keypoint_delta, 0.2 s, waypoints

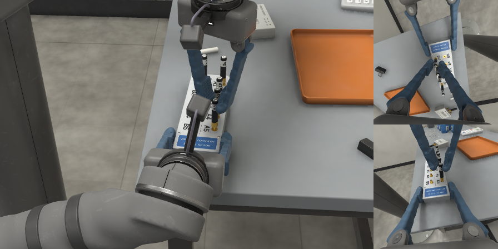R 9 580 671, 13 42 90, 99 0 -15, 69. L 36 521 702, 0 100 0, -85 0 52, 13. Camera 604, -1 63 78, 100 1 0

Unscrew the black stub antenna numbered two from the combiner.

R500500500510500499491500502 L501500501496500511502500486
